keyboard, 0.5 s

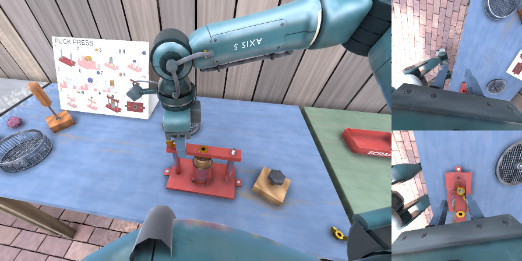R -34 308 266, 1 100 1, -4 0 100, 44. L -358 170 168, 1 100 -1, 16 1 99, 40. Base. Camera 1327, 0 71 71, 100 0 0

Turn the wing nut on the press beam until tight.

R> a23 f1 s27 q18 x1
